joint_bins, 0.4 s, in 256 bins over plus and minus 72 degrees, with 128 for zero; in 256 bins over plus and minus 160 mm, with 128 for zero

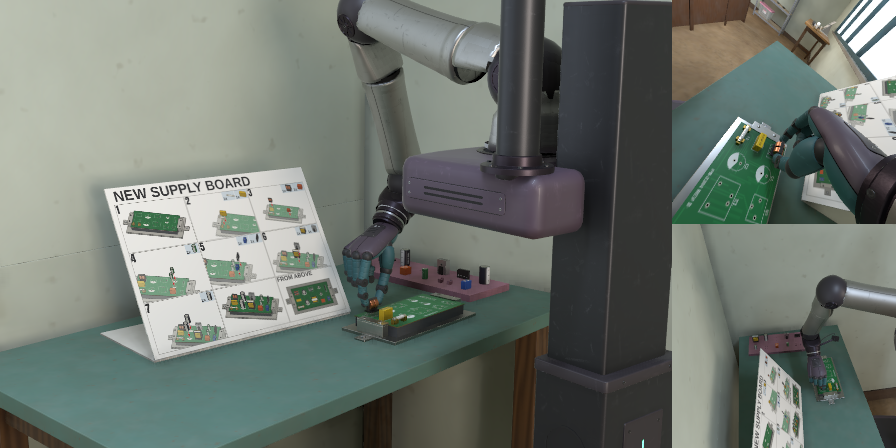R joints -4 74 -28 94 -108 -73 11, 415 -9 57, -9 9 -99, -16 98 11, 9, tips 15 30 124, 15 65 126, 7 43 68, -10 41 61, -21 40 55. Torso joints 865. Base. Camera -822 1010 513, 78 -59 -20, -60 -80 0

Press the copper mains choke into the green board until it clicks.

128 128 128 128 128 128 128 0 128 128 128 128 128 128 128 128 128 128 128 128 128 128 128 128 128 128 128
